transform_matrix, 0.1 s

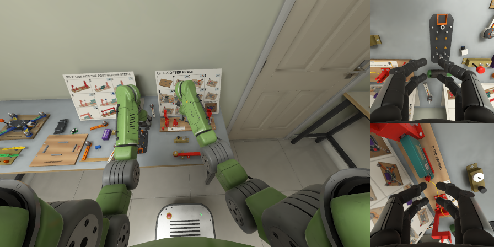R 622 -27 105, 19 -4 -98, -91 36 -19, 17, tips 18 -18 147, 18 16 146, -18 15 146, -18 -16 146. L 552 226 117, 8 2 -100, -1 100 2, 21, tips 18 19 147, 18 -18 147, -18 -19 146, -18 19 147. Base. Head -2 54. Camera 107 -1 742, 59 -2 -81, -3 -100 0
right matrix: -0.365 -0.911 0.190 0.622 -0.930 0.365 -0.037 -0.027 -0.035 -0.190 -0.981 0.105; gripper: 0.017; thumb: 0.018 -0.018 0.147; index: 0.018 0.016 0.146; middle: -0.018 0.015 0.146; ring: -0.018 -0.016 0.146
left matrix: -0.997 -0.013 0.081 0.552 -0.012 1.000 0.024 0.226 -0.081 0.023 -0.996 0.117; gripper: 0.021; thumb: 0.018 0.019 0.147; index: 0.018 -0.018 0.147; middle: -0.018 -0.019 0.146; ring: -0.018 0.019 0.147
base: 0.000 0.000 0.000
head: -0.030 0.938

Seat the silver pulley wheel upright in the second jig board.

right matrix: -0.582 -0.775 0.247 0.612 -0.809 0.582 -0.083 -0.024 -0.079 -0.248 -0.965 0.106; gripper: 0.032; thumb: 0.018 -0.024 0.146; index: 0.018 0.023 0.147; middle: -0.018 0.024 0.147; ring: -0.018 -0.023 0.147
left matrix: -0.992 -0.015 0.124 0.538 -0.009 0.999 0.049 0.288 -0.124 0.047 -0.991 0.116; thumb: 0.018 0.018 0.147; index: 0.018 -0.019 0.147; ring: -0.018 0.020 0.147
